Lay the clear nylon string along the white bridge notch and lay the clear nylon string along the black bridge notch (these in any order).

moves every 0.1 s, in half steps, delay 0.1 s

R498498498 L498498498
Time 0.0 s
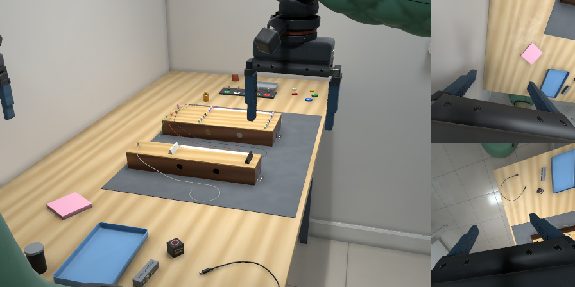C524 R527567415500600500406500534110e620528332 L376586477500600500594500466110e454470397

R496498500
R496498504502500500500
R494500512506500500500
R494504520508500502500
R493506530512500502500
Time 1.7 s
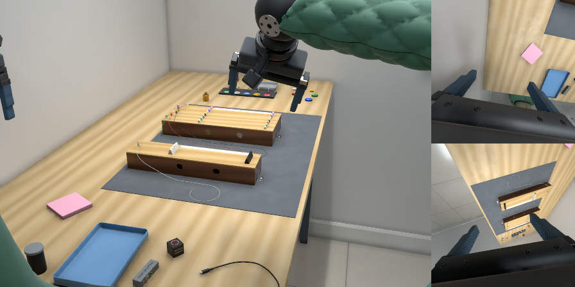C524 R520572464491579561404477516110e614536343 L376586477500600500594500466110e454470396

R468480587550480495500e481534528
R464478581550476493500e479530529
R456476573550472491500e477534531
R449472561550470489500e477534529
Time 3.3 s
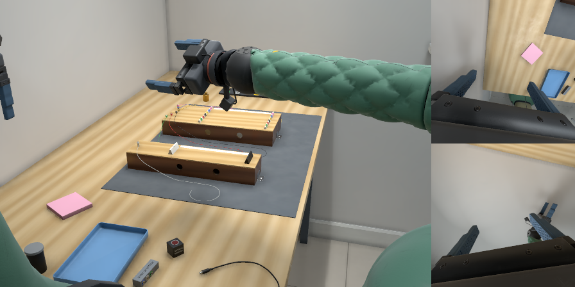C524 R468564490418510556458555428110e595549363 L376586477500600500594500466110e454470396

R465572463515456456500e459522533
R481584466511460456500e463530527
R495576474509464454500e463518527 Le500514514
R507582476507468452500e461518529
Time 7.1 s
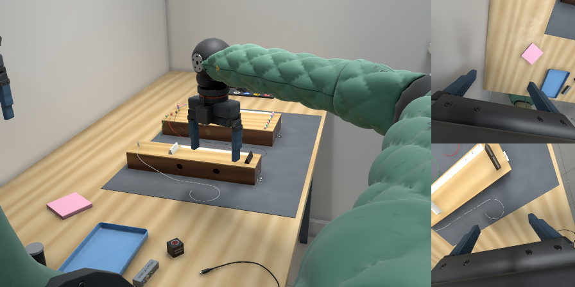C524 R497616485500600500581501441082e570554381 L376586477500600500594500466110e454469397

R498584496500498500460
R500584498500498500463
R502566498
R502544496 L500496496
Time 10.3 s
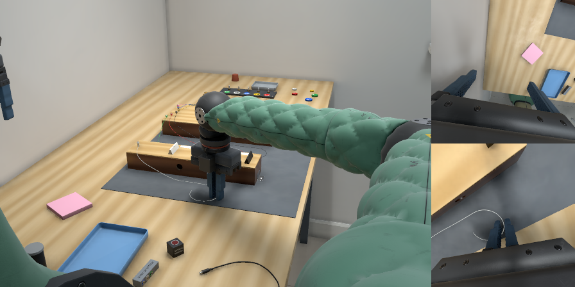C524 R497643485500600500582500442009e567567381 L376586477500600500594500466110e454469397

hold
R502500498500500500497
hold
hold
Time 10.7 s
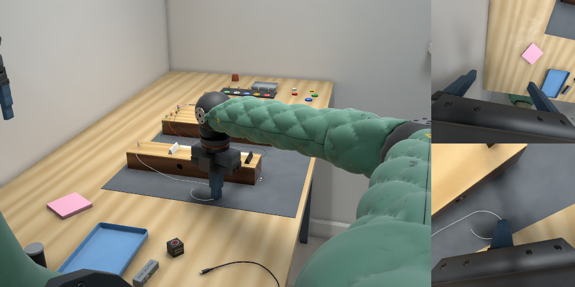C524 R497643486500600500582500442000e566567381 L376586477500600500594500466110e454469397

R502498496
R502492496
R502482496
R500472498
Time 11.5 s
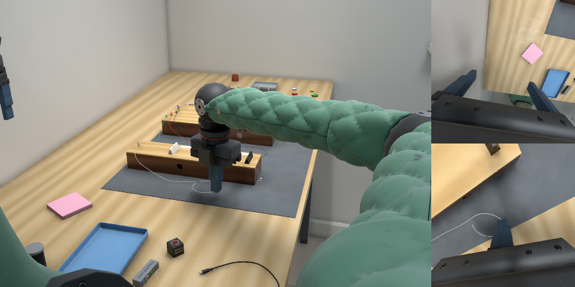C524 R497638485500600500582500442000e567565381 L376586477500600500594500466110e454469397

hold
hold
R506488496500490500500
R510474492502478500500
R520454490502458500500
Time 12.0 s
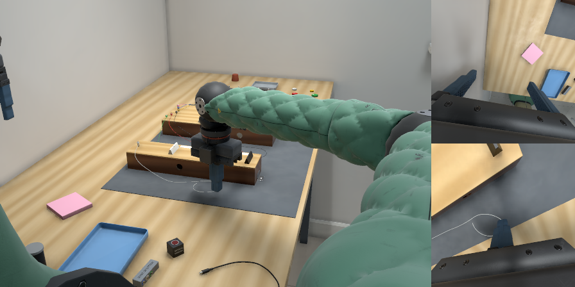C524 R498636485500600500586500449000e569563380 L376586477500600500594500466110e454469397

R528438489500438500500 L502496496
R534432495500430500500
R540434503500426500500
R544442515498428500500
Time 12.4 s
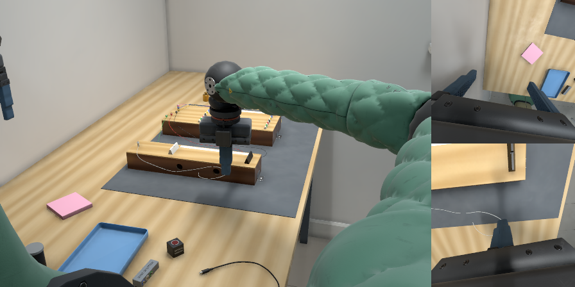C524 R505623484500600501600500498000e575556378 L376586477500600500594500466110e454469397

R549448527498426500500
R551458539500424500500
R553474547500424500500
R549490553500426500500
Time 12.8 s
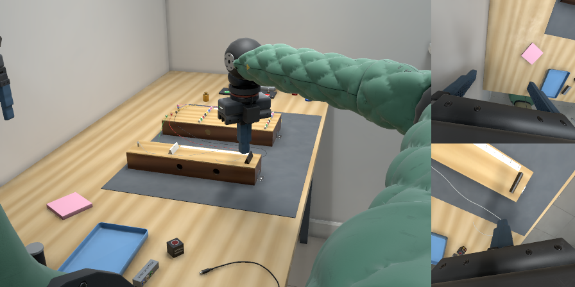C524 R515615491500600500589500546000e574552378 L376586477500600500594500466110e454469397

R545504555502426500500
R539520551502428500500
R533532545502432500500
R525538533502444500500
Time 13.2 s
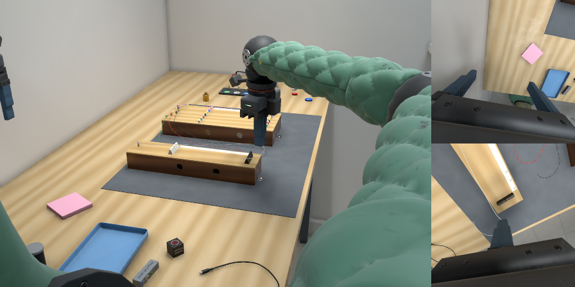C524 R525619505499600500545500589000e565553383 L376586477500600500594500466110e454469397

R516536516500462498500
R510528506500480498500
R508514500
R506506496
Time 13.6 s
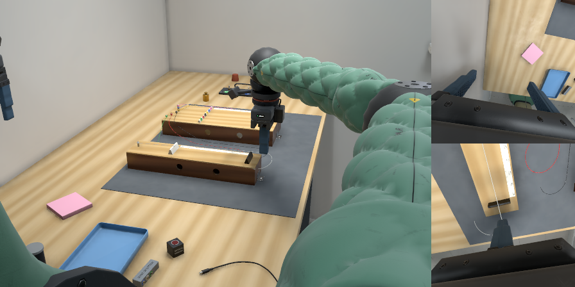C524 R527625508499600500528501596000e561556385 L376586477500600500594500466110e454469397

hold
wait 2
R504500496
R506504496
R506506494
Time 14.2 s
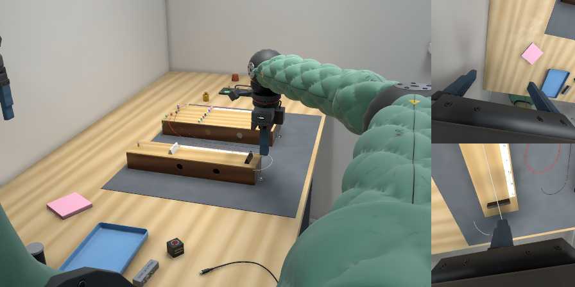C524 R527626508499600500529500596000e561557385 L376586477500600500594500466110e454469397

R504506494
R504508494
R504508494
R504506496
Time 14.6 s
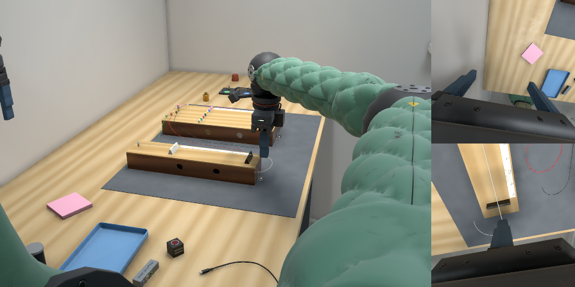C524 R527628508499600500529500596000e561558385 L376586477500600500594500466110e454469397

R504506496
hold
hold
hold
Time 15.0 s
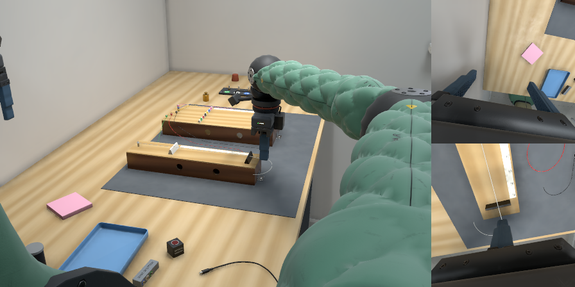C524 R527629508499600500529500596000e560558385 L376586477500600500594500466110e454469397

hold
hold
R506500496524502491500
R506500496550502485500
R508498494566502480500
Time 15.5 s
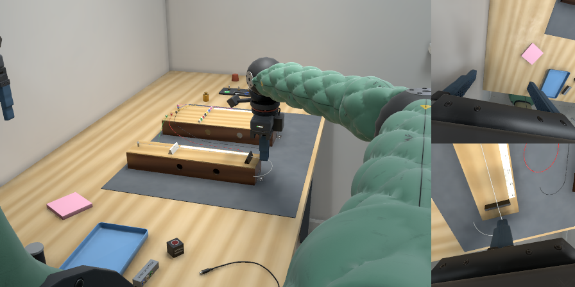C524 R527629508505598518529481594000e571557380 L376586477500600500594500466110e454469397

R508498496572502478500 L502494496
R502498496566500480500
R500500496554500485526 L500498500
R500500496532500491500
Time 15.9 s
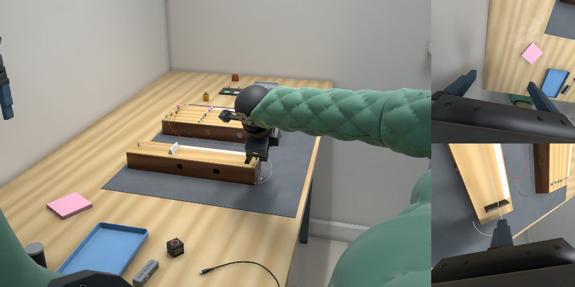C524 R527629508518578561523437574000e585556371 L376586477500600500594500466110e454469397

hold
hold
R502500496502502500500 L500496496
hold
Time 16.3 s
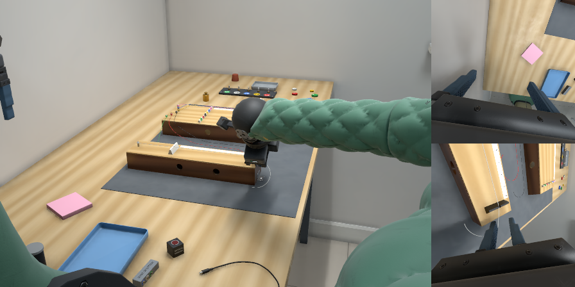C524 R527629508519574564522433571026e586557370 L376586477500600500594500466110e454469397

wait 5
R502498494
hold
R502498494500498502500
R502498496502494508500
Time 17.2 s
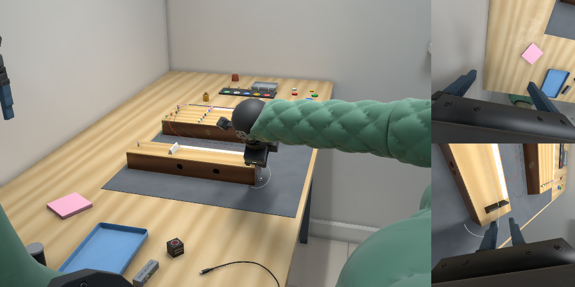C524 R527629508519574565522433571026e586557370 L376586477500600500594500466110e454469397

R502498496504486516500
R502496496507476528500
R502494494509468536500
R504492494511462540500
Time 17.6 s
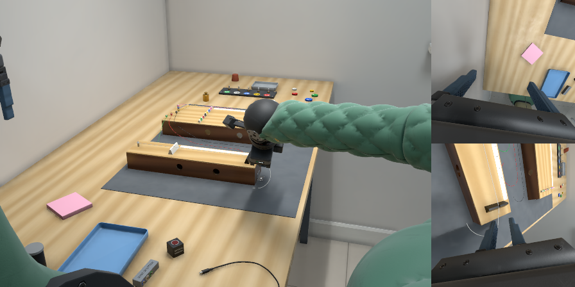C524 R527628508498573569522433571026e594561363 L376586477500600500594500466110e454469397

R504492496513464540500
R502492496511470536500
R502492496509474528500
R502492496506482520500 L498498498
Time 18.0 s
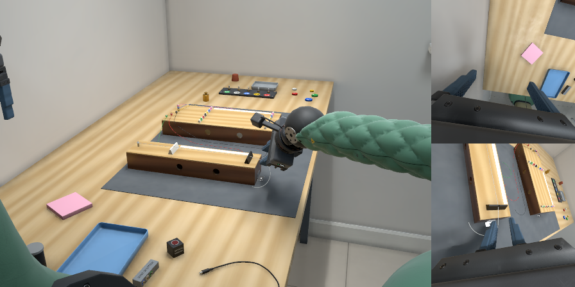C524 R528627508462562569522433571026e600568356 L376586477500600500594500466110e454469397

R502496496504490512500
R500496494502496506500
hold
hold
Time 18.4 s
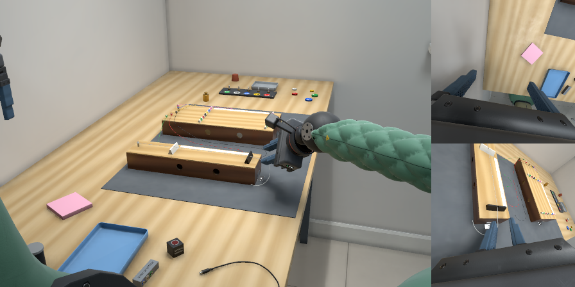C524 R528627508453557568522433571026e600573355 L376586477500600500594500466110e454469397

hold
hold
R502498496 L500498498
hold
hold
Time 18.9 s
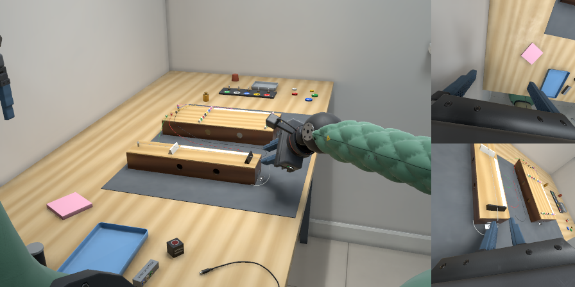C524 R528627508453556568522433571026e600573354 L376586477500600500594500466110e454469397

R504496494
hold
hold
hold
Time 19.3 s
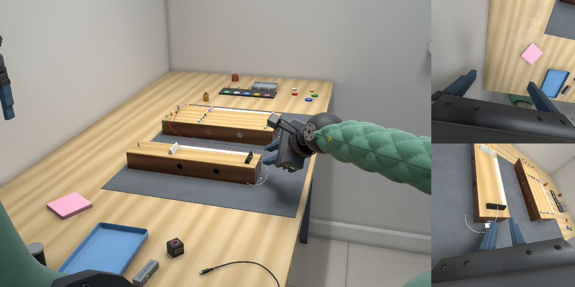C524 R529627508453556568522433571026e601573354 L376586477500600500594500466110e454469397

R498496496
hold
R500496496
hold
hold
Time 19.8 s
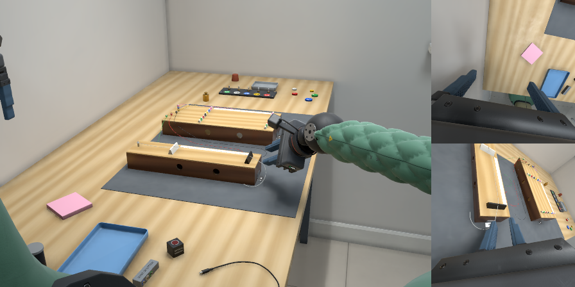C524 R529627508453556568522433571026e601573354 L376586477500600500594500466110e454469397

hold
hold
R500496498
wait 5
R496496498
hold
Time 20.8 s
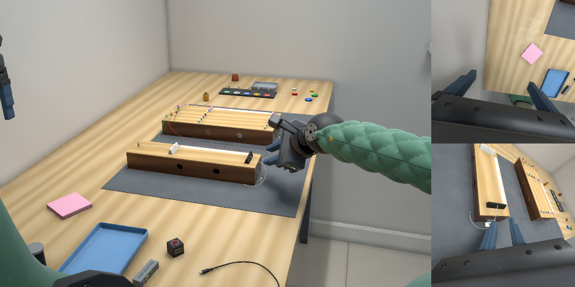C524 R530627508453556568522433571026e601573354 L376586477500600500594500466110e454469397

hold
hold
R502486490
R508476482
R517458476
